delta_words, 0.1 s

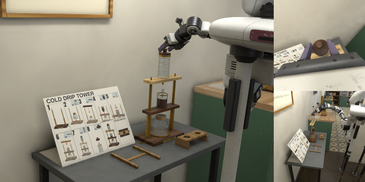R 150 214 1723, -47 57 67, 82 0 57, 50. Base. Camera 679, 1 24 97, 100 -5 0

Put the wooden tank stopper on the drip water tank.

R right 10 up 15 near 14 B500500500
